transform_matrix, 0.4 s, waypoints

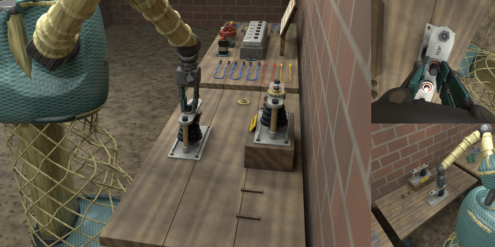R 546 -188 166, 0 0 -100, -99 14 0, 27. Base. Camera 663 -1577 784, -9 89 -44, 100 8 -3
matrix: -0.136 -0.991 -0.003 0.546 -0.991 0.136 -0.003 -0.188 0.003 0.002 -1.000 0.166; gripper: 0.027
base: 0.000 0.000 0.000

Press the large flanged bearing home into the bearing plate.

matrix: -0.139 -0.990 -0.009 0.547 -0.990 0.139 0.007 -0.188 -0.005 0.010 -1.000 0.162
base: 0.000 0.000 0.001
